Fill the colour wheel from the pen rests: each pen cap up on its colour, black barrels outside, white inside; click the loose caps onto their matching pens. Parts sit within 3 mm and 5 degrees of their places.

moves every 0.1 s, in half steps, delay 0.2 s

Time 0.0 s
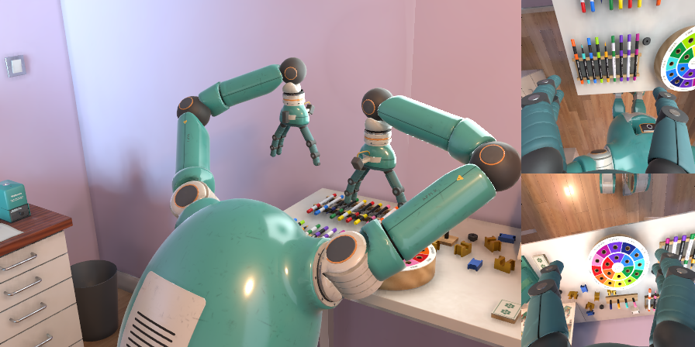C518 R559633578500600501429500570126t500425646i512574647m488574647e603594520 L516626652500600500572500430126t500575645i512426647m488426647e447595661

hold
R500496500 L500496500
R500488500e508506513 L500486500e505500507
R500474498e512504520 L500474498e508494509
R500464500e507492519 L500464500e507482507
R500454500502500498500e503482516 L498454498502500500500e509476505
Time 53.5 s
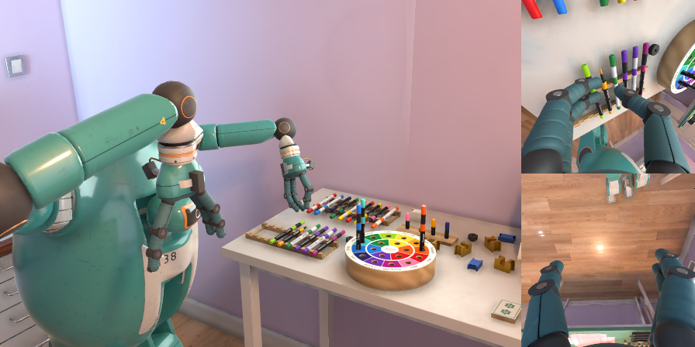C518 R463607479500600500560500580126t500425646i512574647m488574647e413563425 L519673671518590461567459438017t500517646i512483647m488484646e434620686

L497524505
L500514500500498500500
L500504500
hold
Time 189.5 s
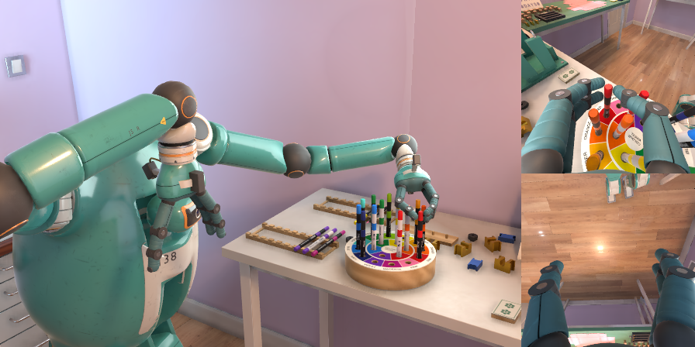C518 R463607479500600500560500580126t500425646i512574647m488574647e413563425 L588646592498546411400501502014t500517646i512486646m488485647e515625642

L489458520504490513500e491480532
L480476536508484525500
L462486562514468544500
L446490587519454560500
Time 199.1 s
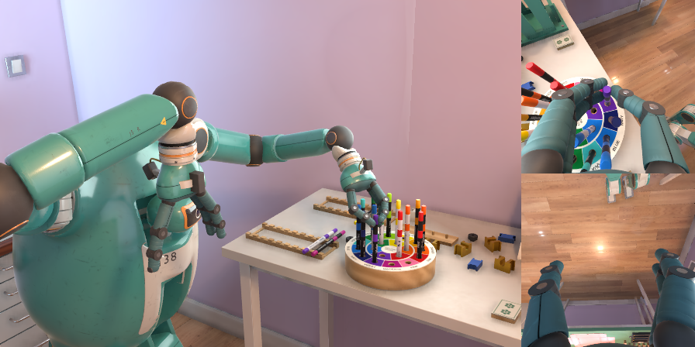C518 R463607479500600500560500580126t500425646i512574647m488574647e414563425 L560649588527569434407502464004t500511645i512491645m488488647e487627671

hold
Lt500497499i500501500m500505499
L500496500t500499500i500501500m500501500
L500494500t500501500i500498500m500499500
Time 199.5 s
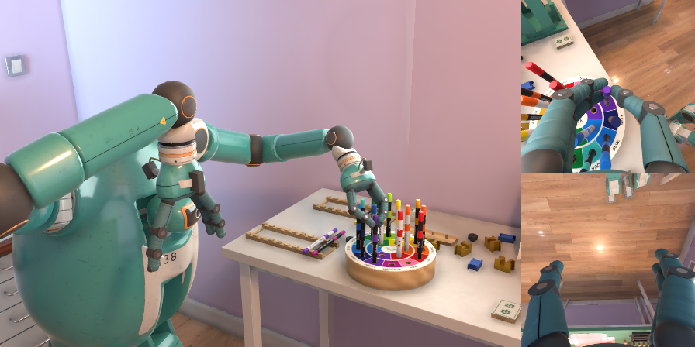C518 R463607479500600500560500580126t500425646i512574647m488574647e414563425 L560649588527569433407502464004t500511646i512492645m488488647e487627671

L500490500t500503500i500497500m500498500
L500480500t500504500i500496500m500496500
L500468500t500504499i500496500m500496499
L500458502502500500500m500498499
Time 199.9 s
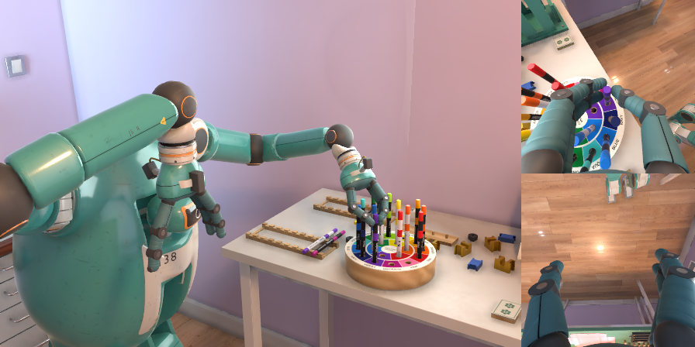C518 R463607479500600500560500580126t500425646i512574647m488574647e414563425 L560647588527569433407502464010t500514646i512489645m488485648e487626671

L499454506t500502500i500497501
L499464516505502495500i500497501
L499480531508506490500m500501500
L499490563517512481500
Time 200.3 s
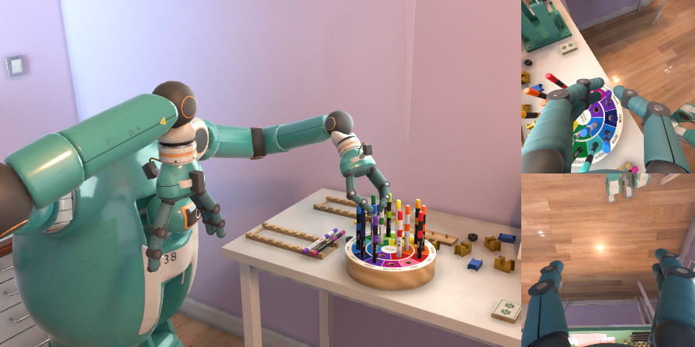C518 R463607479500600500560500580126t500425646i512574647m488574647e414563425 L560638589528570435407504464015t500517645i512485646m488483647e488621673

L497496596528518473500
L496500612533522470500
L496502616535522469500
L498510614536522471500
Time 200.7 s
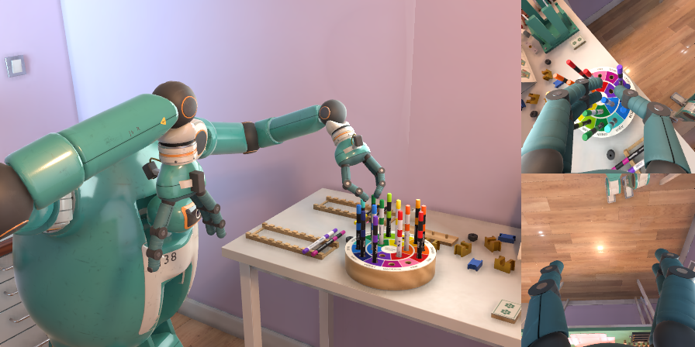C518 R463607479500600500560500580126t500425646i512574647m488574647e413563425 L559637608534576444406527479016t500517646i512484646m488484647e480618678

L497520610536524473500
L498542604537522477500
L497562598535520480500
L498572592531520482500
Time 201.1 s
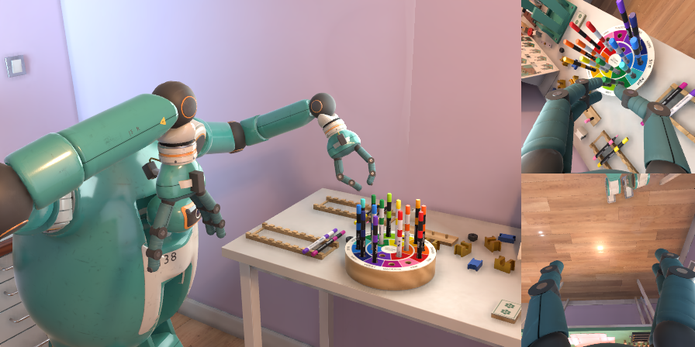C518 R463607479500600500560500580126t500425646i512574647m488574647e413563425 L559642632541581458412547504016t500517646i512484646m488484647e469620682

L497576588532520484500
L497578588532520484500
L497578588532520486500
L497578588532520486500
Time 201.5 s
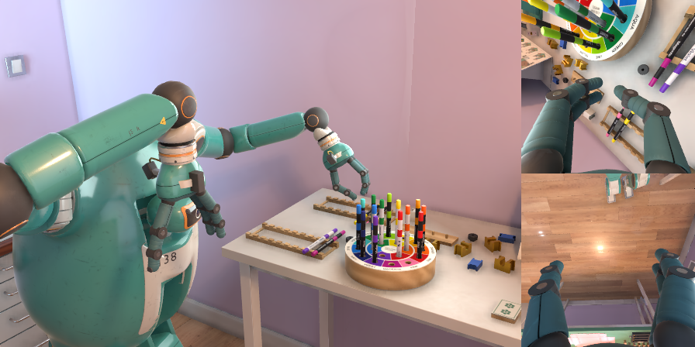C518 R463607479500600500560500580126t500425646i512574647m488574647e413563425 L559658652547583470421554529016t500517646i512484646m488484647e460625683

L498574582530518489500
L498562557521512492500
L499546531511506496500
L500534512508502499500
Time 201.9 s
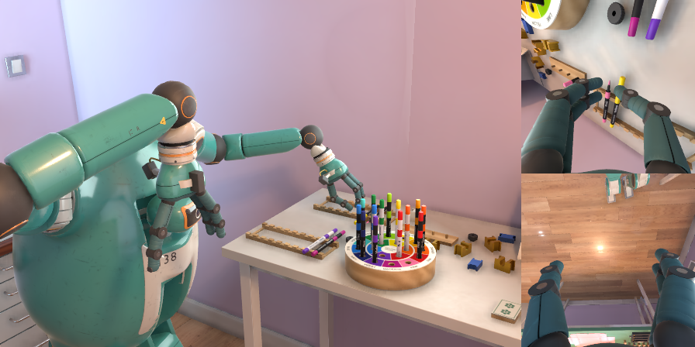C518 R463607479500600500560500580126t500425646i512574647m488574647e413563425 L558674669550584481431552550016t500517646i512484646m488484647e454629682

L499526504
L498516502
hold
hold
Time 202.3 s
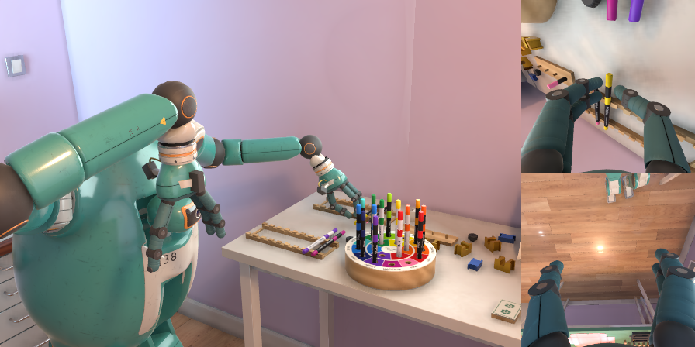C518 R463607479500600500560500580126t500425646i512574647m488574647e414563425 L558679671551585483432551552016t500517646i512484646m488484647e454631681

hold
L506508497
L511516494
L513520494
L513520496
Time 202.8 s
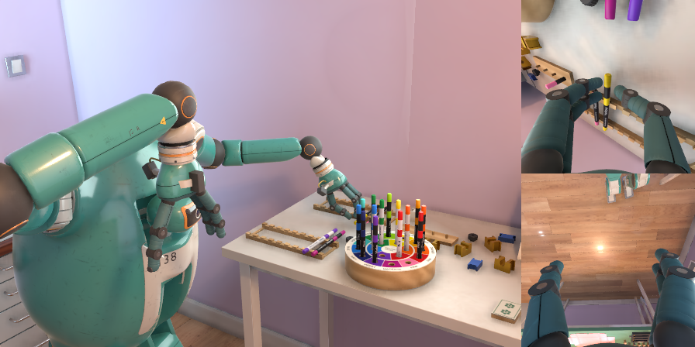C518 R463607479500600500560500580126t500425646i512574647m488574647e414563425 L559681671551585483432551552016t500517646i512484646m488484647e455631681

L510516498
L506508499
L502504500
hold
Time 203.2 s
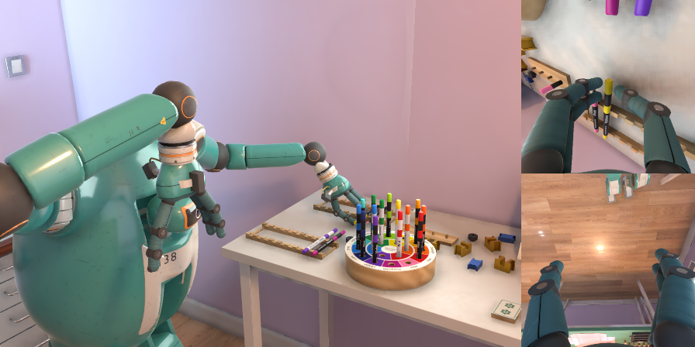C518 R463607479500600500560500580126t500425646i512574647m488574647e414563425 L561684670551585483432551552016t500517646i512484646m488484647e457633680

hold
Lt500495500i500504500m500505500
hold
Lt500495500i500504500m500505500
Lt500499500i500505500m500501500
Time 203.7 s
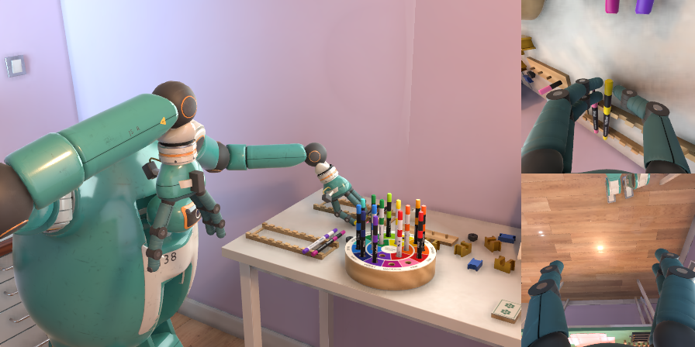C518 R463607479500600500560500580126t500425646i512574647m488574647e414563425 L561685670550585483432551552010t500514646i512487646m488487647e457633680

Lt500497498i500502499m500503498
Lt500493497i500504498m500505498
L500492500t500492497
L500476500
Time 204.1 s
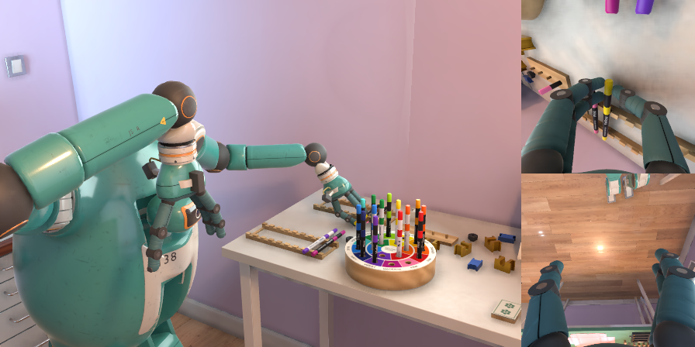C518 R463607479500600500560500580126t500425646i512574647m488574647e414563425 L561685670551585483432551552008t500513645i512488646m488488646e457633680

L502458498498498498500m500505498
L503444493494496499500t500494498i500505498
L508436478479488498500m500506498
L521430456460474495500
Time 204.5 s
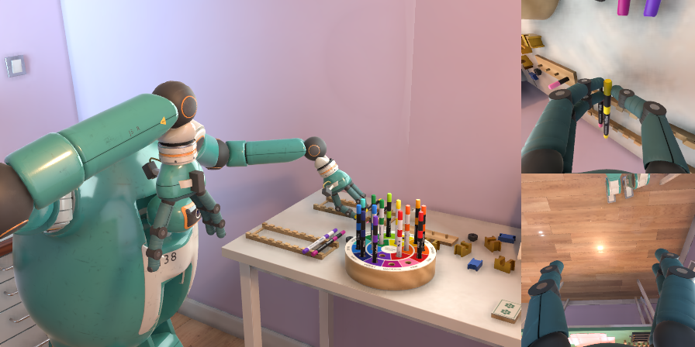C518 R463607479500600500560500580126t500425646i512574647m488574647e414563425 L562676669551584482431553550008t500512645i512487646m488488647e457630681

L530428438444466494500
L532426429434464495500
L533426425429464498500
L533424425425466503500
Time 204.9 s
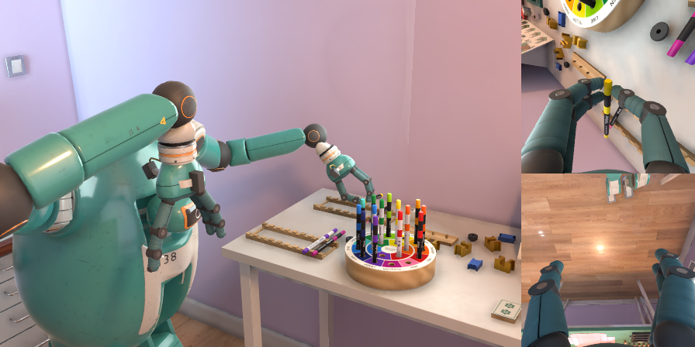C518 R463607479500600500560500580126t500425646i512574647m488574647e414563425 L567661656560572465426567510008t500512646i512487646m488488647e459634679

L533424425424470507500e530528476
L535426425424474509500
L535434425423480512500
L535444425422484516500
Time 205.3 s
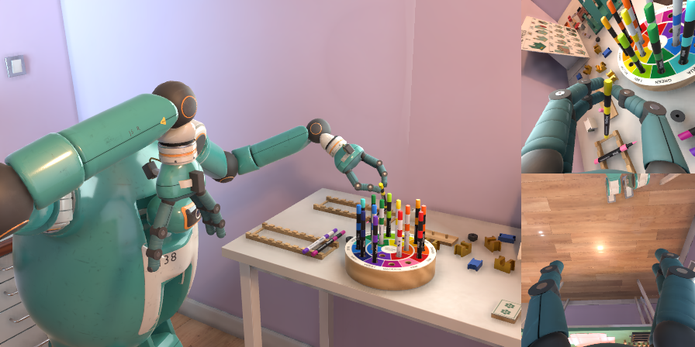C518 R463607479500600500560500580126t500425646i512574647m488574647e414563424 L575644640568550446427553458008t500512646i512487646m488488647e466641673

L533464431428488517500
L526482441440492515500
L520494454453496512500
L514498467469500508500
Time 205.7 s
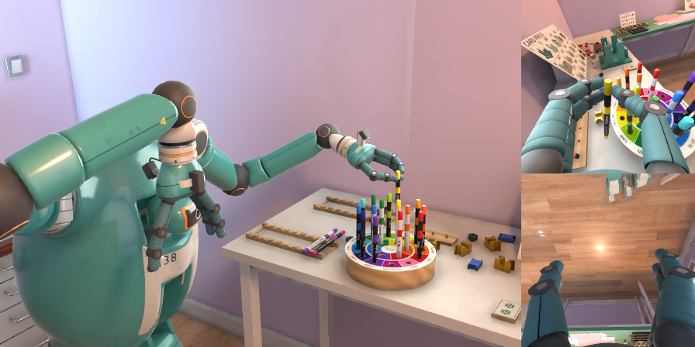C518 R463607479500600500560500580126t500425646i512574647m488574647e414563424 L582635624569526432428514432008t500512646i512487646m488488647e473649664

L509500482482500503500
L503502493492500501500
hold
hold
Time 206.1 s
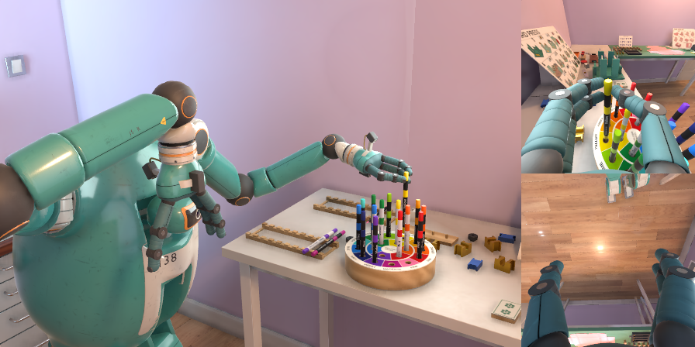C518 R463607479500600500560500580126t500425646i512574647m488574647e414563424 L584634619568517429428500431008t500512646i512487646m488488647e475652660

L500508500502500500500
L500518500504500499500
L500522500
L500518500
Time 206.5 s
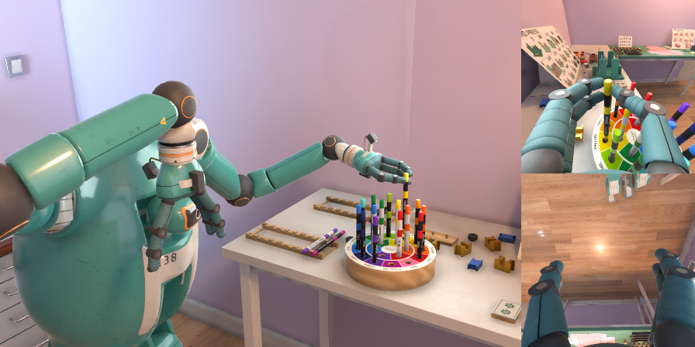C518 R463607479500600500560500580126t500425646i512574647m488574647e414563424 L584636619568518429428501431008t500512646i512487646m488488647e475653659

L500516500
L500516500502498502500
L500514500512498512500
L500508500522500522500
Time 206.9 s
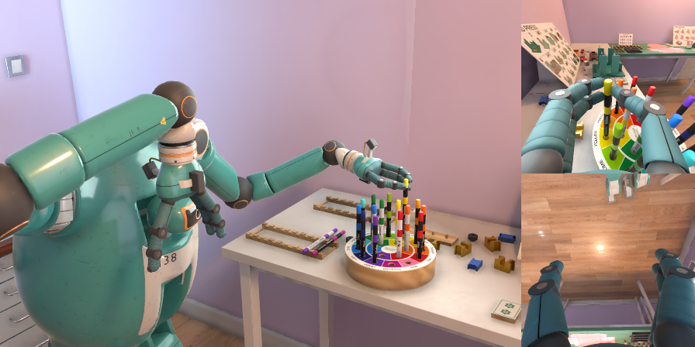C518 R463607479500600500560500580126t500425646i512574647m488574647e414563424 L584640619569519430428502430008t500512646i512487646m488488647e474654658

L500508500527500526500
L500514500527500528500
L500518498527500528500
L502520498529500527500
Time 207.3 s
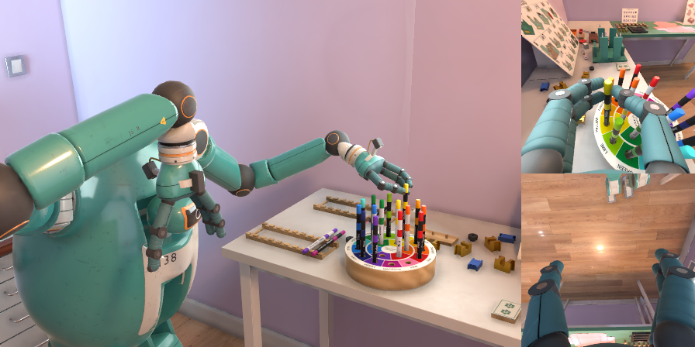C518 R463607479500600500560500580126t500425646i512574647m488574647e414563424 L584643619563543435428501431007t500512646i512488646m488489647e477644666

L502524498529500527500m500503499
L502524498527500526500
L502516500517498515500
hold
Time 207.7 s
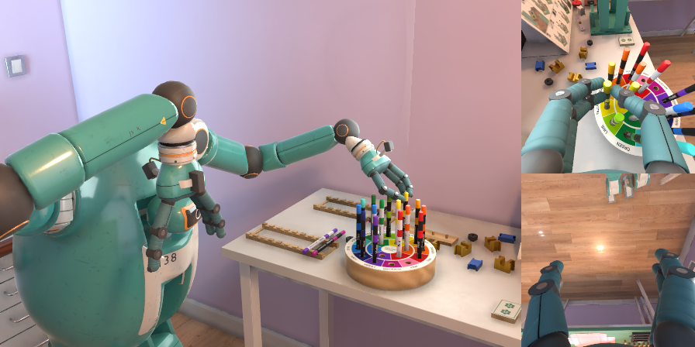C518 R463607479500600500560500580126t500425646i512574647m488574647e414563424 L584648619554564445428502431005t500511645i512488646m488491646e483635669

L498502500500500502500i500506498m500502499
hold
hold
L502500500t500497499i500503499
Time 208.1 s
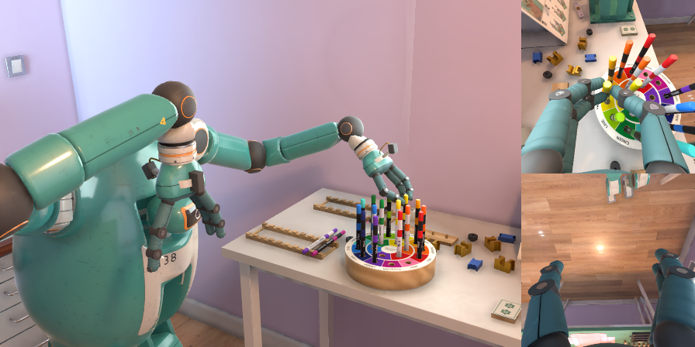C518 R463607479500600500560500580126t500425646i512574647m488574647e414563424 L584649619551570449428501430004t500511645i512488646m488491645e486631670

L500498500t500499500i500501500m500501500
L500496500t500501500i500499500m500499500
L500492500t500503500i500497500m500497500
L500478500t500504500i500496500m500495500
L500466500
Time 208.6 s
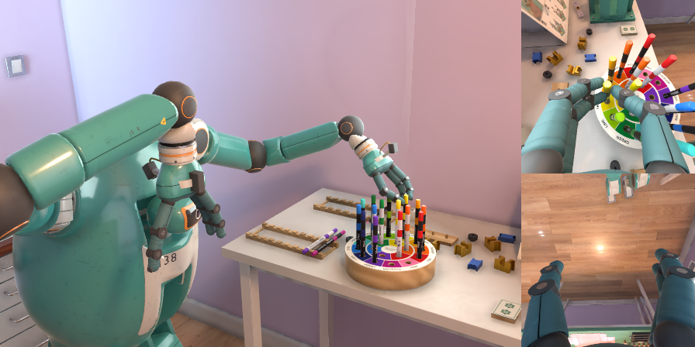C518 R463607479500600500560500580126t500425646i512574647m488574647e414563424 L584648619551570449428501430007t500513646i512486646m488491645e486631670

L498456500498498502500t500503500i500499500m500496501
L494454503497496505500m500497501
L486460513494490511500
L474476523489480520500m500498500
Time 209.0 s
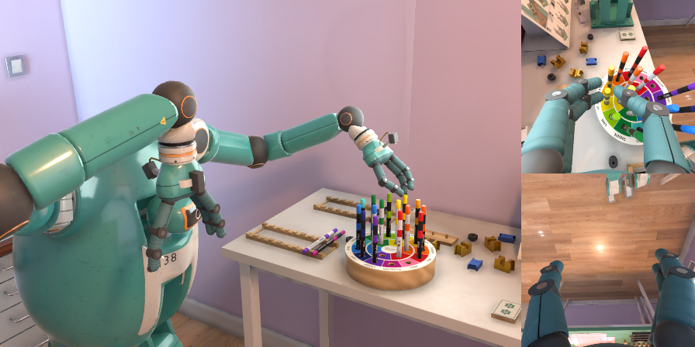C518 R463607479500600500560500580126t500425646i512574647m488574647e414563424 L583640620550570449429500429015t500517646i512483646m488486646e488626671

L456494538482464536500
L438512550476452549500m500499500
L431538557475444555500
L431560559475442555500
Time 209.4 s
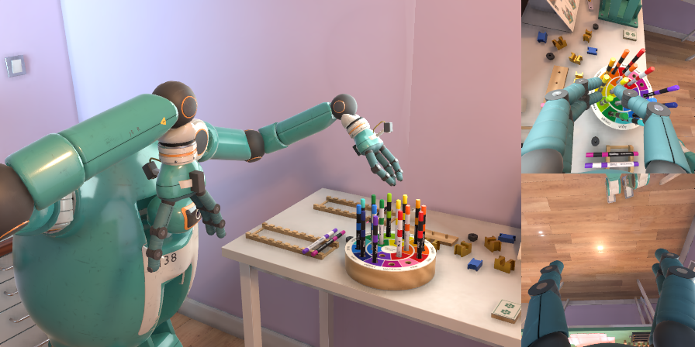C518 R463607479500600500560500580126t500425646i512574647m488574647e414563424 L574638628545576452452475416016t500517646i512483646m488484646e482624675

L433574559477440553500
L433578557481438552500
L433580557485438551500
L433578557486438549500
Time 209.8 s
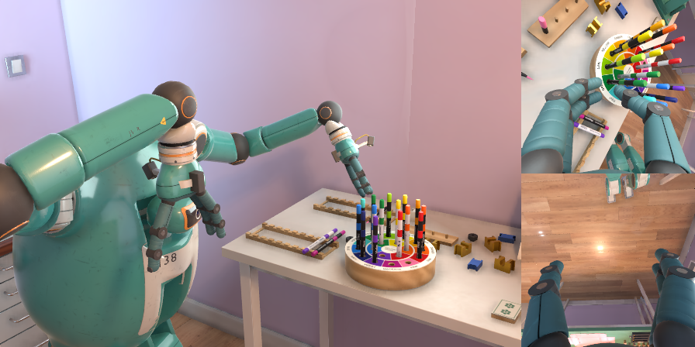C518 R463607479500600500560500580126t500425646i512574647m488574647e414563424 L559653640533584456508451413016t500517646i512483646m488484646e470628679

L433578557488436547500
L436576552492438544500
L454562539496454533500
L473548521497472519500
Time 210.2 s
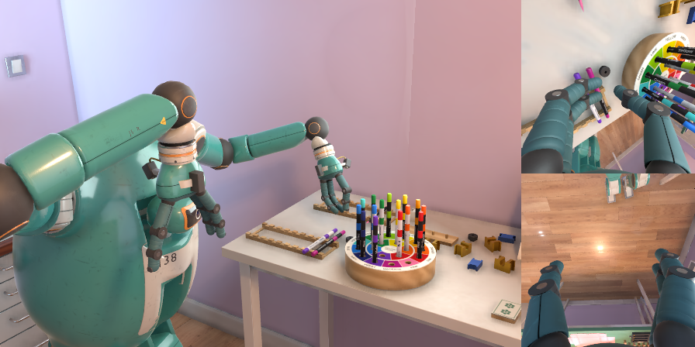C518 R463607479500600500560500580126t500425646i512574647m488574647e414563424 L544670653522590462561457434016t500517646i512483646m488484646e458632680

L488536510500486510500
L495528505
L498514500
L500504500500500500500
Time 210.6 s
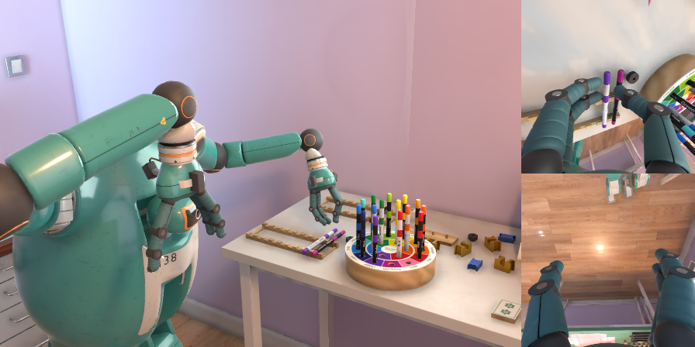C518 R463607479500600500560500580126t500425646i512574647m488574647e414563424 L540678656519591464574463444016t500517646i512483646m488484646e455634680

hold
hold
L503510493500502500500
L506520491
L506524491500502500500
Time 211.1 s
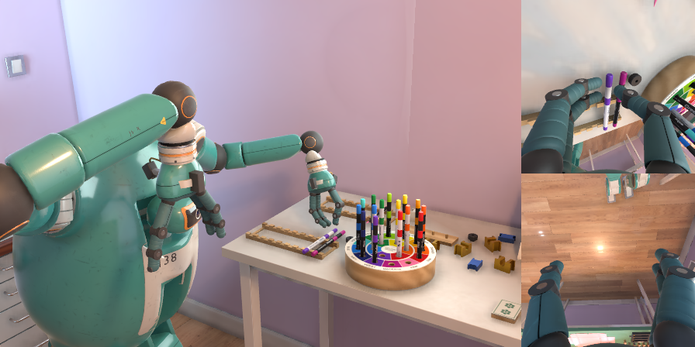C518 R463607479500600500560500580126t500425646i512574647m488574647e414563424 L540679656518591464574463443016t500517646i512483646m488484646e455634679

L506522491
L505516493
L501510496
hold
